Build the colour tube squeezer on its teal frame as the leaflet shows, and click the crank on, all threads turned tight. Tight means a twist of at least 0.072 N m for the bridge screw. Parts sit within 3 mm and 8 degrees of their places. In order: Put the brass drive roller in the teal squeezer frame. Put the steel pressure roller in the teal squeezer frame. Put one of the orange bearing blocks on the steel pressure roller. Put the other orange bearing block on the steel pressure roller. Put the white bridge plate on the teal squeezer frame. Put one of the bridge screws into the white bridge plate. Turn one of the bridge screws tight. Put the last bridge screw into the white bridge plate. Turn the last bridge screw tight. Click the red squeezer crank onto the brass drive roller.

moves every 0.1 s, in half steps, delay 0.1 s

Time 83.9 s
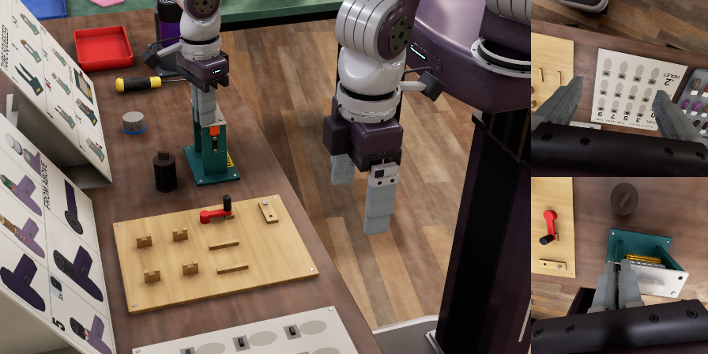C535 R472665525499600499442500581007e503547541 L527634423499600500529500404094e559521451

hold
hold
R504498501
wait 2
R504498501500502500510
R504498501500502500506
R503498501500500500500
hold
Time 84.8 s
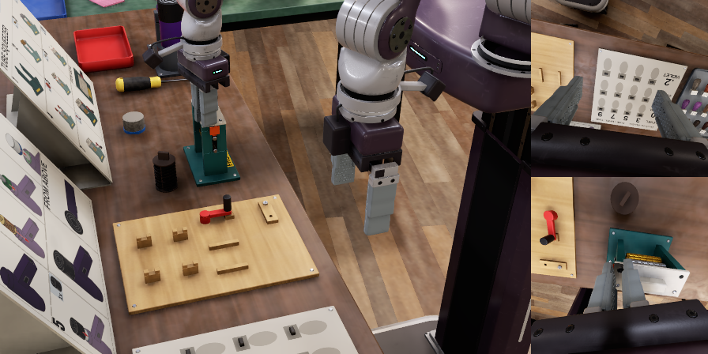C535 R472665525499600499442500582013e503546541 L527634422499600500529500404094e559521451

R501488502500492500500
R501464502500480500500
R508454499500456500507
R517462494500424500500
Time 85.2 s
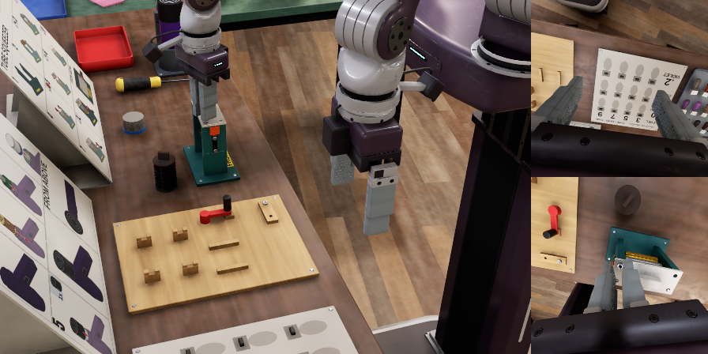C535 R472660525499600499434500575013e505544541 L527634422499600500529500404094e559521451

R526480489500404500500
R536494483500396500500
R541502479500394500500
R541506479500396500500
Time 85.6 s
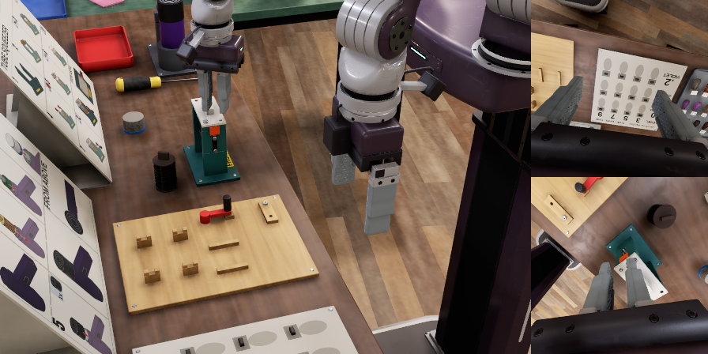C535 R478657522499600499401499514020e509539540 L527634422499600500529500404094e559521451

R539510478500396500500
R536516476500396500500
R531520474500394500500
R527524473499396498500
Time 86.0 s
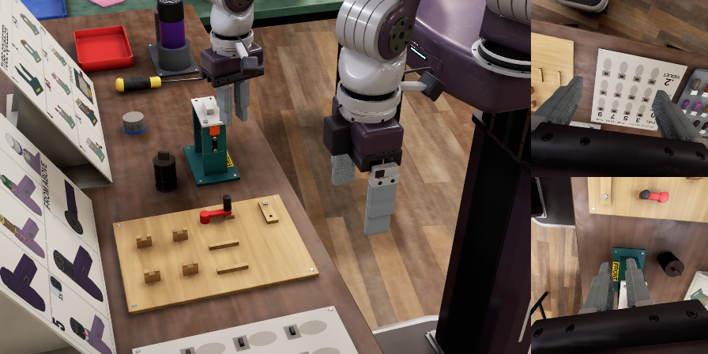C535 R486660516499600500420499440020e512540536 L527634422499600500529500404094e559521451

R523526470499396498500
R523528470500394500500
R524528472500396500500
R523528470500396500500
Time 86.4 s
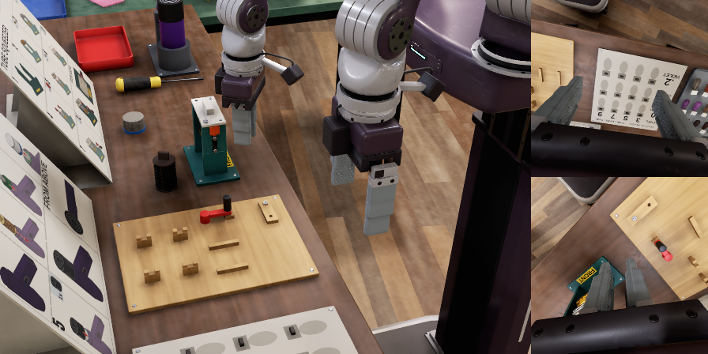C535 R491666510499600500485500401020e513544530 L527634422499600500529500404094e559521451

R525528470500396500500
R523528470500394500500
R522528473500394500500
R521530475500396500500
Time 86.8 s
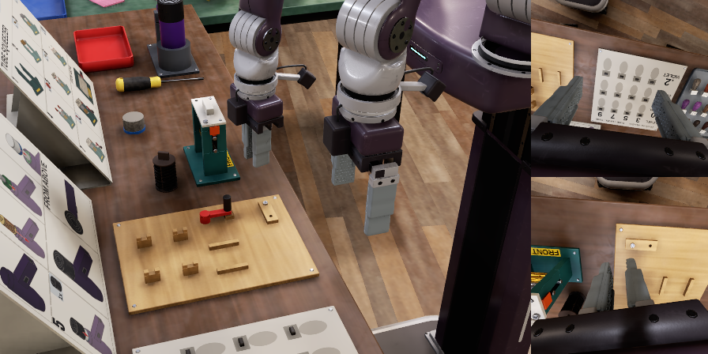C535 R496672503499600501559501419020e515550523 L527634422499600500529500404094e559521451

R519534481499416498500
R512540485497450499500
R508534493498478501500
R504516499
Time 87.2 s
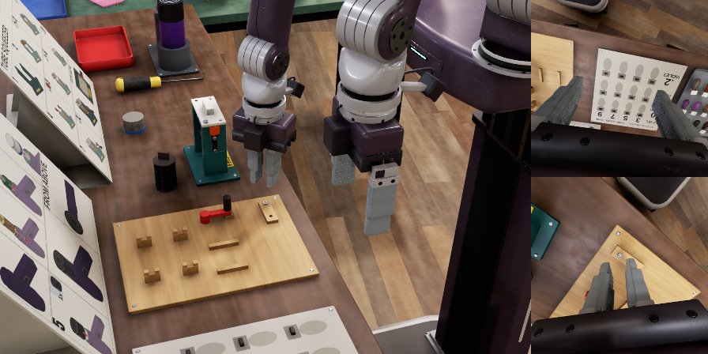C535 R499680499500600500591500459020e516557518 L527634422499600500529500404094e559521451

hold
hold
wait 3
R499498503
hold
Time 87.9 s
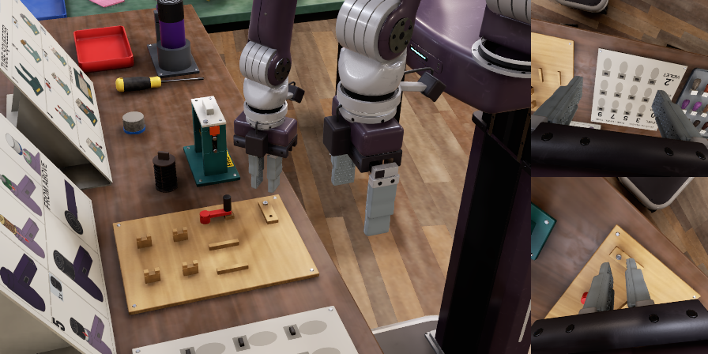C535 R499681498499600500592501460020e516559517 L527634422499600500529500404094e559521451

hold
R501500504
hold
R501510504 Le506508506
R503532503
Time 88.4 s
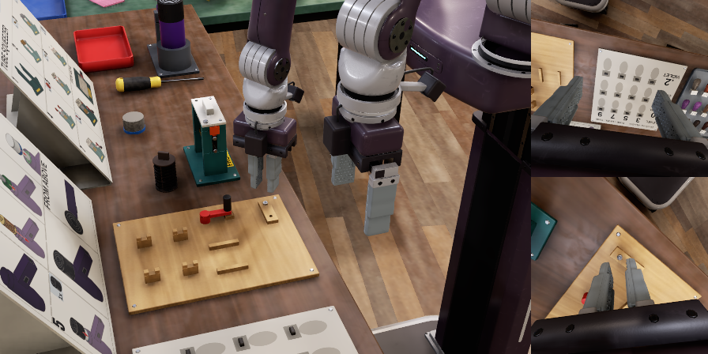C535 R499682499499600500591501460020e516559517 L527634422499600500529500404094e559521451

R503544503
R501542502
R501530504
R501512504
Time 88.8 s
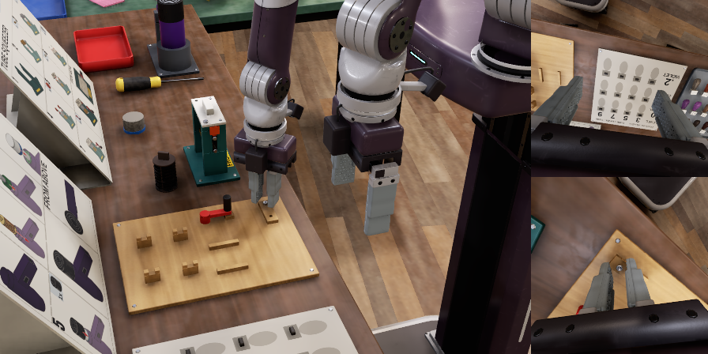C535 R499691499499600500591501460020e515566516 L527634422499600500529500404094e560522452

hold
hold
hold
R501498502500500500480
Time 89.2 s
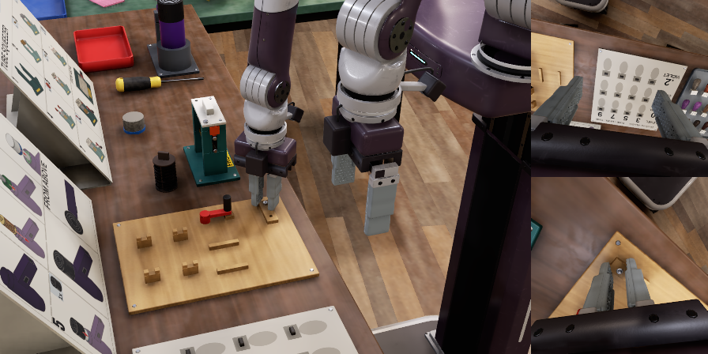C535 R499691499499600500591501460020e514568516 L527634422499600500529500404094e560522452

hold
hold
hold
R503488501500496500500
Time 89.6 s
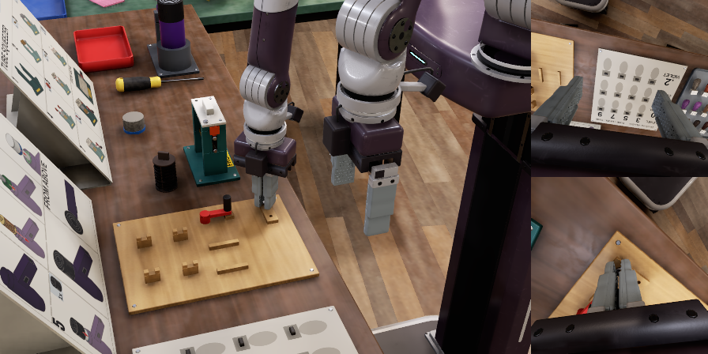C535 R499691499499600500591501460008e514568516 L527634422499600500529500404094e560522452

R503466501500488500500
R496440508500468500500
R488416521500438500500
R476406539500418500500
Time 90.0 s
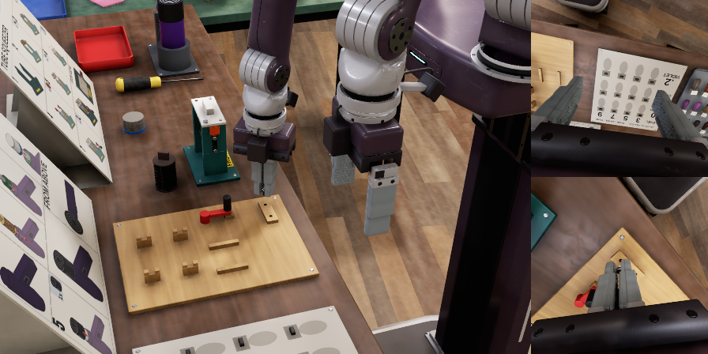C535 R498682500499600500597501476008e515562517 L527634422499600500529500404094e560522452

R465412555502414499500
R456418567502414499500
R453422570502412499500
R450434575502410499500
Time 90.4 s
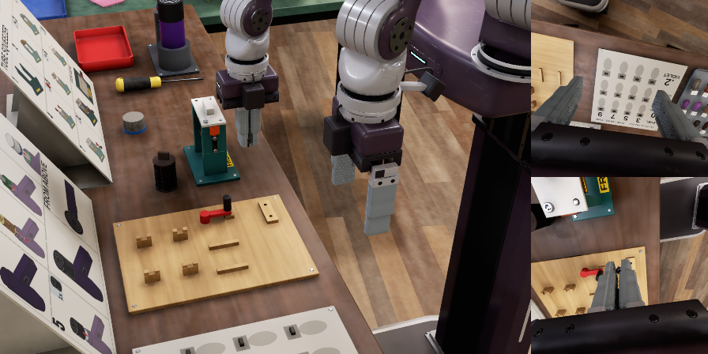C535 R490664511499600499592502538008e514545529 L527634422499600500529500404094e560522452

R445452583502408499500
R439470592502410499500
R438488594503412501500
R438498594503414501500
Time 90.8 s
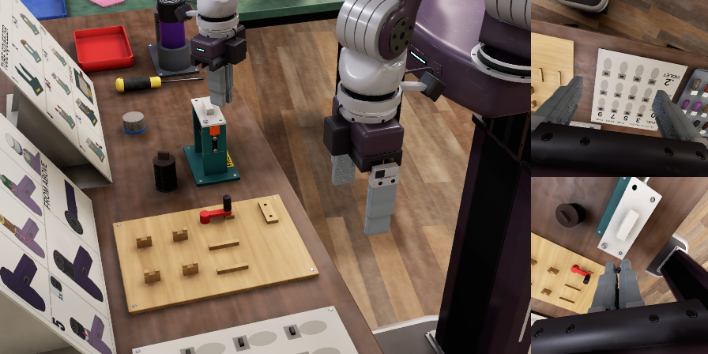C535 R478655528500600499549501587008e511538543 L527634422499600500529500404094e560522451

R440504594501414502500
R454516572501432502500
R476536540501466502500
R493536515
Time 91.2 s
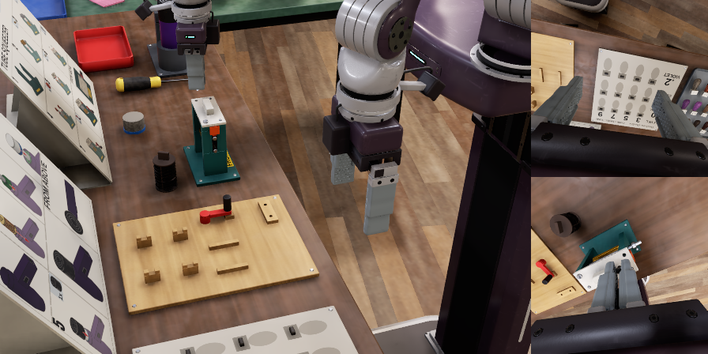C535 R467657545500600499498501600008e504540554 L527634423499600500529500404094e560522452

R499520504
hold
hold
hold
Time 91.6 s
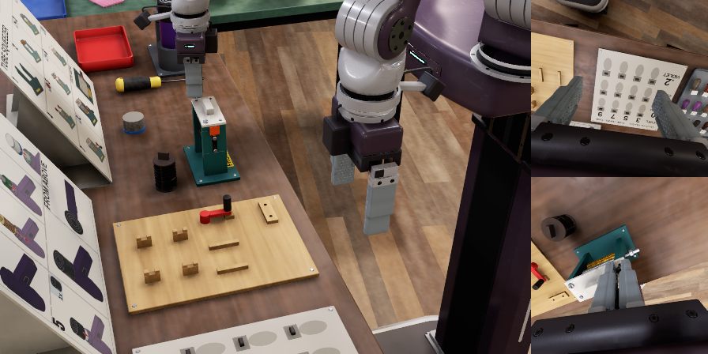C535 R466662546499600499497501600008e501544555 L527634422499600500529500404094e560522452

hold
R501502504
R501506504
R501508504
R503508501
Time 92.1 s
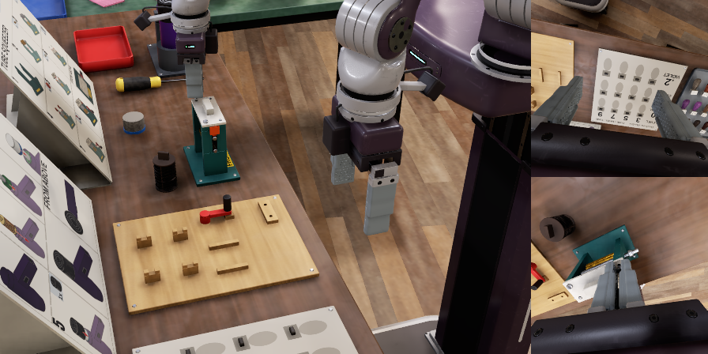C535 R466662546499600499497501600008e501545555 L527634423499600500529500404094e560522452

R503510501
R502512499
hold
hold
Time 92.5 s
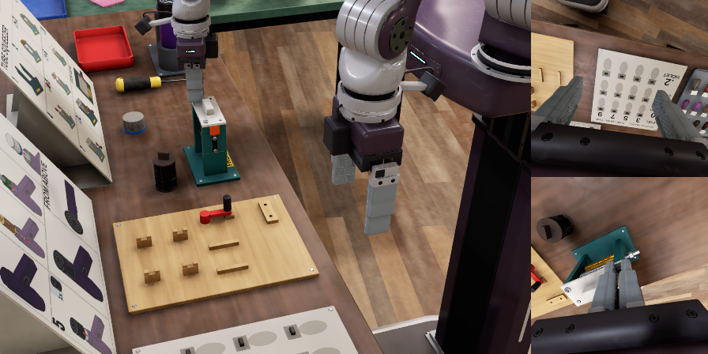C535 R466664546500600499497501600008e500546554 L527634422499600500529500404094e560522452

R501502502500546500500
R501500502500592500500
R501500502500614500500
R501500502500614500500
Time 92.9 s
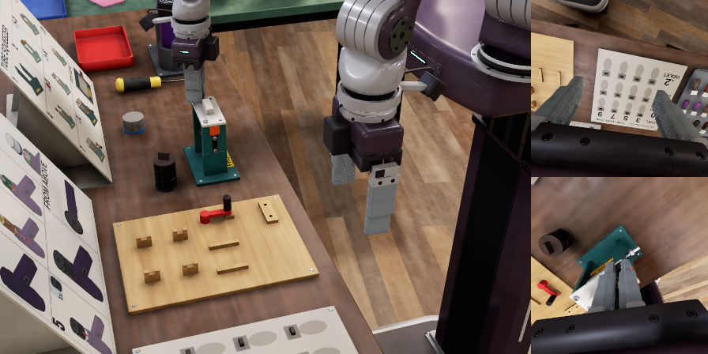C535 R466664546499600499529501596008e500546554 L527634422499600500529500404094e560522452

R501500502500616500500
R501500502500614500500
R501500502500612500500
R501500502500616500500
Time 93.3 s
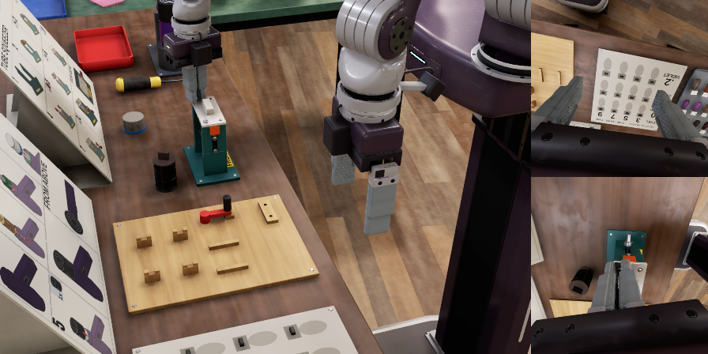C535 R466664546499600499591501542008e500546554 L527634422499600500529500404094e560522452

R501500502500616500500
R501502502499614498500
R501502502499614498500
R501502502500612500500
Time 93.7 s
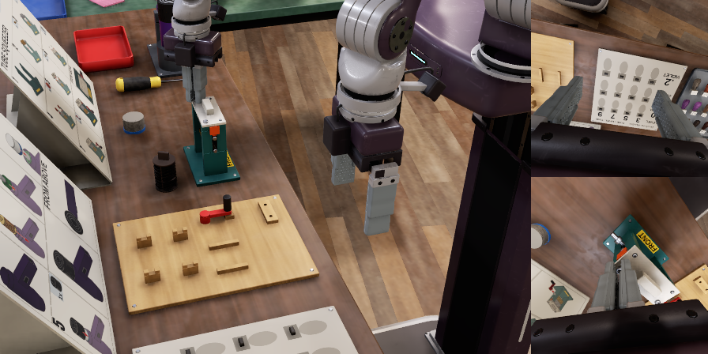C535 R466664546499600500591501459008e500546554 L527634422499600500529500404094e560522452

R501502502500612500500
R501502502500612500500
R501502502500614500500
R501502502500614500500
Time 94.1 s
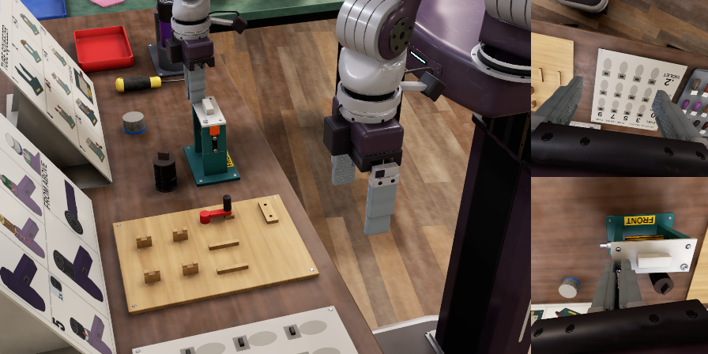C535 R466664546499600500532500405008e500547554 L527634422499600500529500404094e560522452

R501502502498616501500
R501502502498614501500
R501502502500616500500
R501502502500612500500
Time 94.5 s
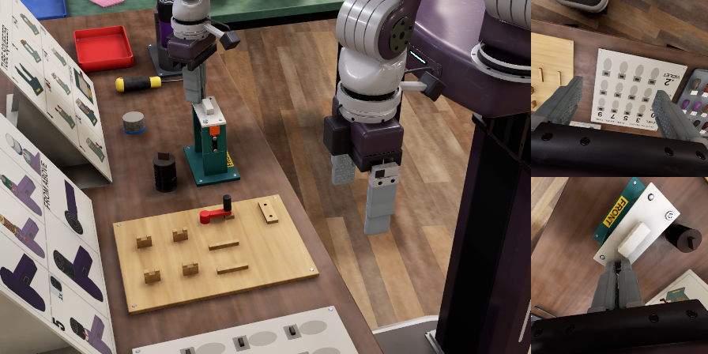C535 R466665546499600499449499414008e500547554 L527634422499600500529500404094e560522452

R501502502500614500500
R501502502500614500500
R501502504500614500500
R501502504501614502500
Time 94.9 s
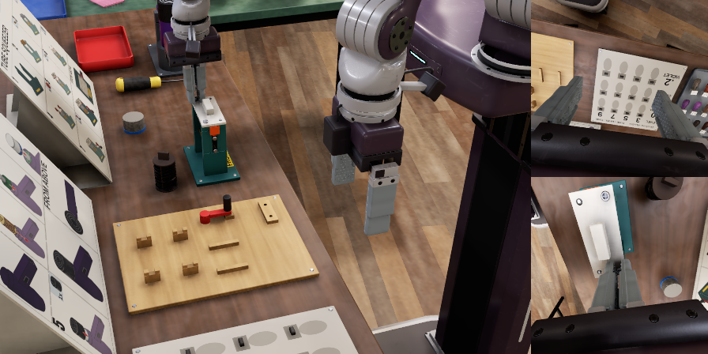C535 R466665546500600500402500480008e500547554 L527634422499600500529500404094e560522452

R501502502501612502500
R501502502500612500500
R501502502500614500500
R501502502500606500500
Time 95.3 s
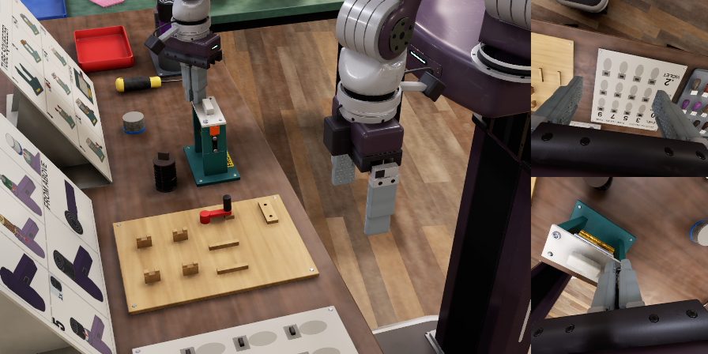C535 R466665546499600500420500560008e500547554 L527634422499600500529500404094e560522452

R501502502500566500500
hold
R501502504500504500500
hold
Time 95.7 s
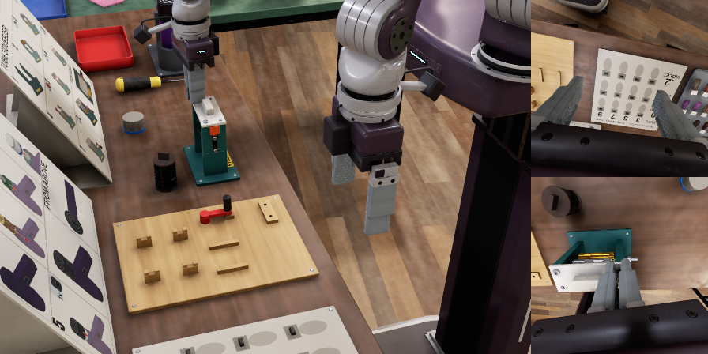C535 R466665546500600500459500591008e500547554 L527634422499600500529500404094e560522452

R501502502500500500510
R501502502500498500505
R501500502501490502500
R503500503501450502500
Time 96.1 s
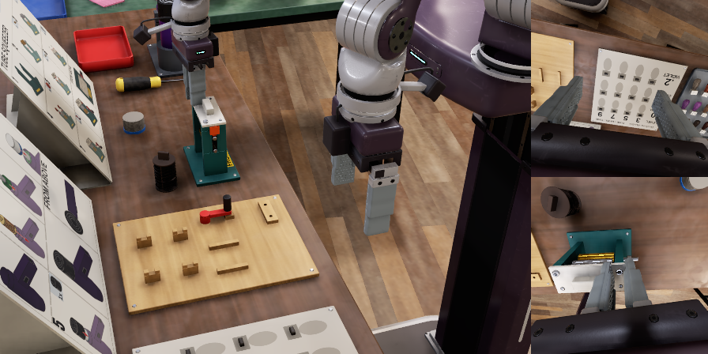C535 R466665546500600500459500591013e500547554 L527634422499600500529500404094e560522452

R503498501500406500500
R503498501500382500500
R501498502500380500500
R503498501500378500500
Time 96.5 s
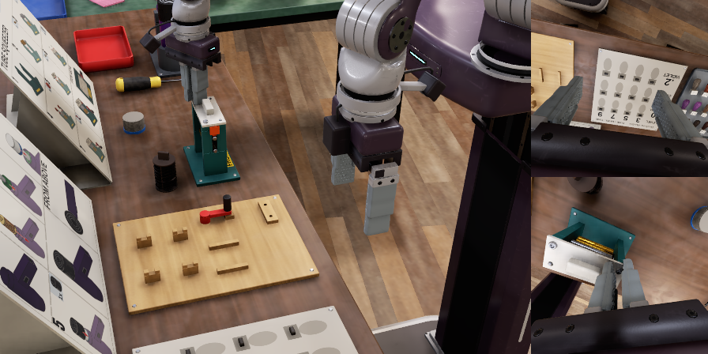C535 R466665546499600500416499554013e500547554 L527634422499600500529500404094e560522452

R503498501500380500500
R501498502500380500500
R501498502500380500500
R503498501500380500500
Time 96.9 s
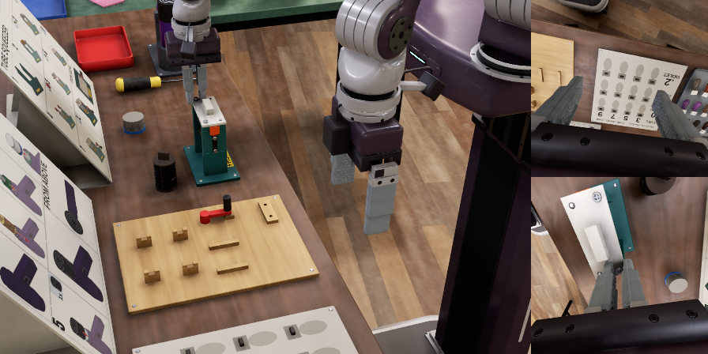C535 R466665546499600500405499468013e500547554 L527634423499600500529500404094e560522452

R503498501500378500500
R503498501500378500500
R501500502500378500500
R501500502500378500500
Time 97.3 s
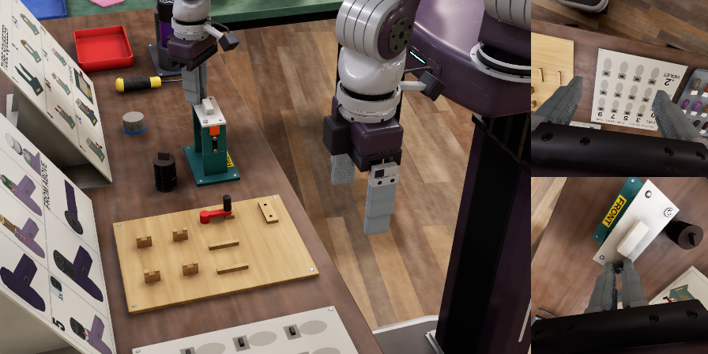C535 R466665546499600500465499406013e500546554 L527634423499600500529500404094e560522452

R502498499500380500500
R502498499500380500500
R503498501500380500500
R501498502500378500500
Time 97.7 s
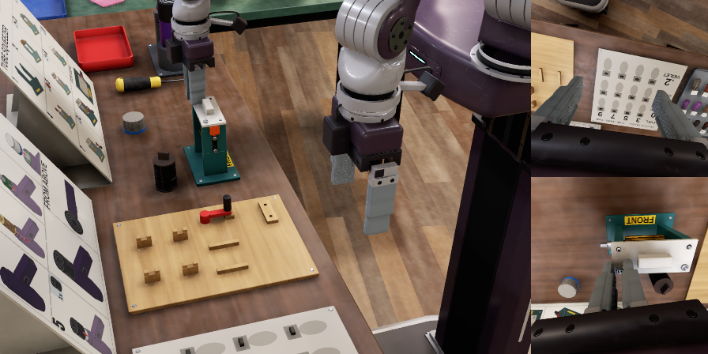C535 R466665546499600499552500414013e500547554 L527634423499600500529500404094e560522452

R501498502500378500500
R503498501501380502500
R503498501501382502500
R503498501500380500500
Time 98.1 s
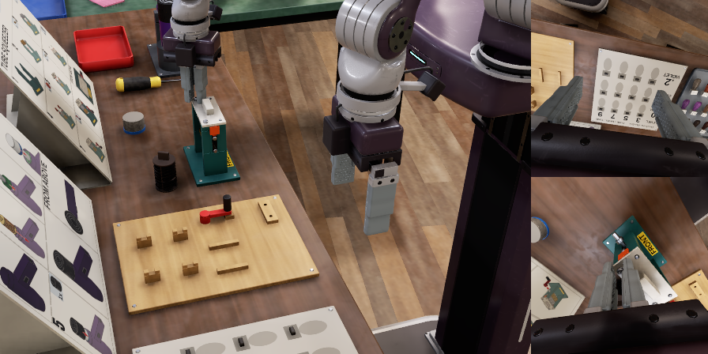C535 R466665546499600499599501487013e500547554 L527634423499600500529500404094e560522452

R501498502500378500500
R501500502500380500500
R503500501501378502500
R503498501501380502500
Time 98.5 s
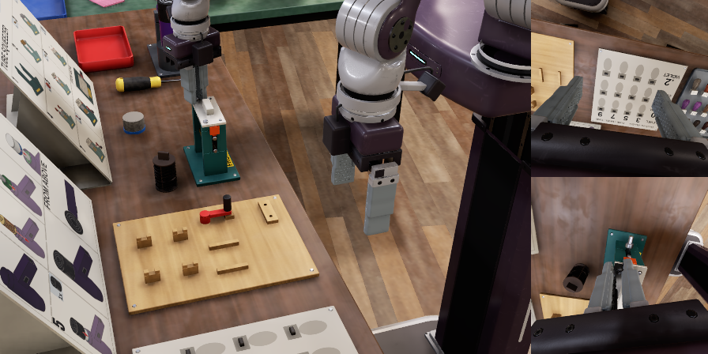C535 R466665546500600500572500570013e500547554 L527634423499600500529500404094e560522452

R503496501500388500487
R503498501500428500500
hold
hold
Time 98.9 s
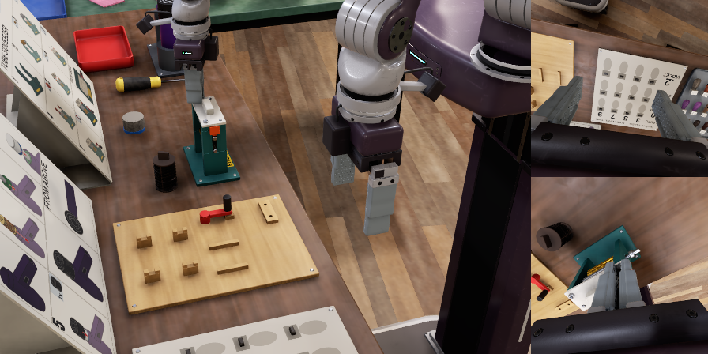C535 R466665546499600500505500600008e500547554 L527634422499600500529500404094e560522452

R501498502500508500500
R501498502500550500500
R501498502500596500500
R501498502498618501500
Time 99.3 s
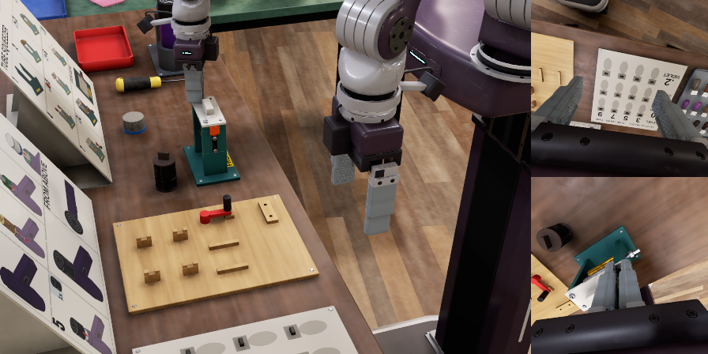C535 R466665546499600500518500598008e500547554 L527634422499600500529500404094e560522452

R501498502500620500500
R501498502500620500500
R501498502500618500500
R501498502500620500500
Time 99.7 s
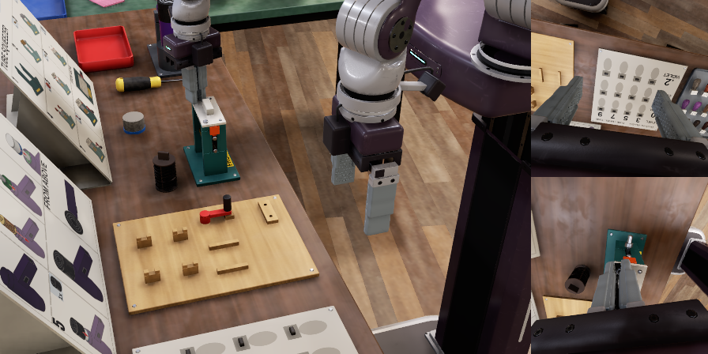C535 R466665546499600500587501548008e500547554 L527634422499600500529500404094e560522452

R501498502500620500500
R501498502500622500500
R501498502500620500500
R501498502500620500500
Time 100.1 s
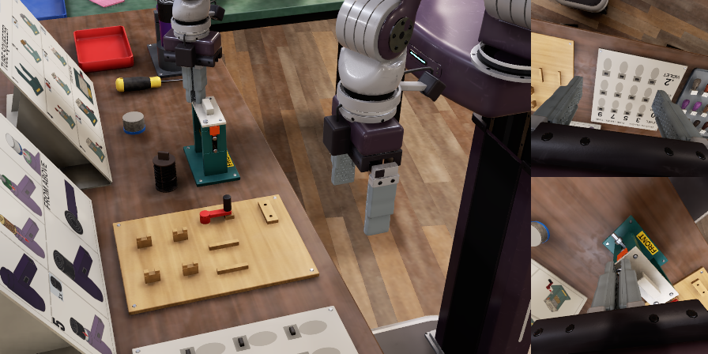C535 R466665546499600500592501462008e500547554 L527634422499600500529500404094e560522452

R501498502500620500500
R501498502500620500500
R501498502500622500500
R499498503501620502500
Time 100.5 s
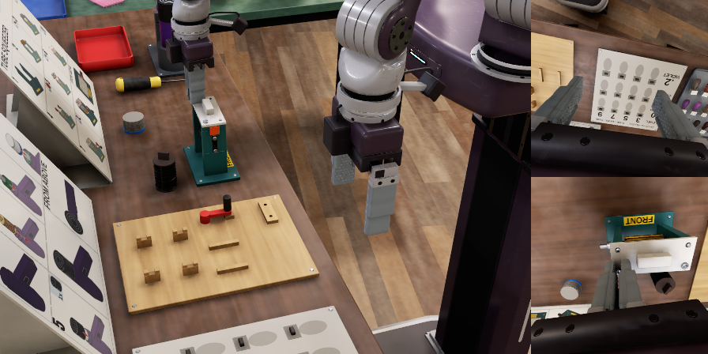C535 R466665546500600500528500404008e500547554 L527634422499600500529500404094e560522452

R499498503499622503500
R499498503499622503500
R499498503500622500500
R499498504500620500500
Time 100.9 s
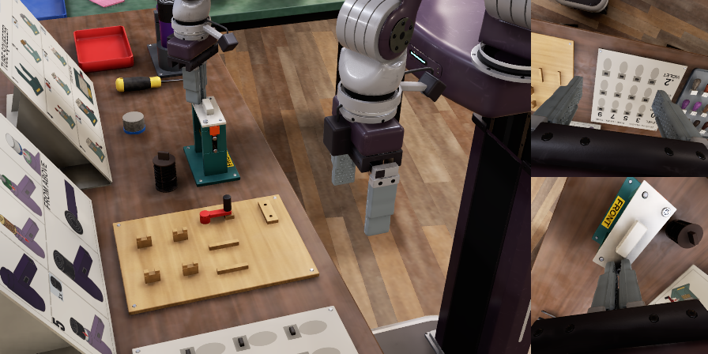C535 R466665546499600500443499418008e500547554 L527634422499600500529500404094e560522452

R499498504500620500500
R499498504501622502500
R501498504501620502500
R501498504501622502500
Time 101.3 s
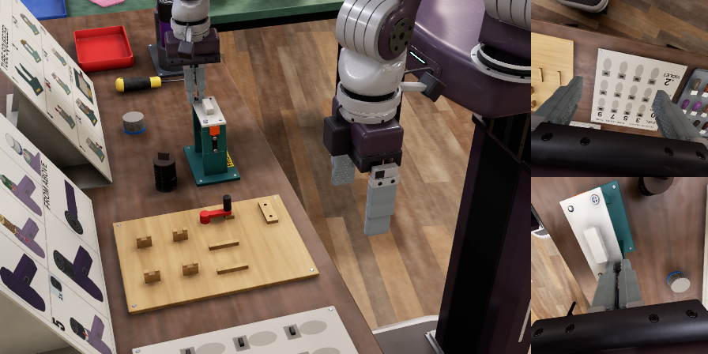C535 R466665546500600500400500494008e500547554 L527634422499600500529500404094e560522452

R501498504500620500500
R501498504500622500500
R501498504500610500500
R501498504500570500500
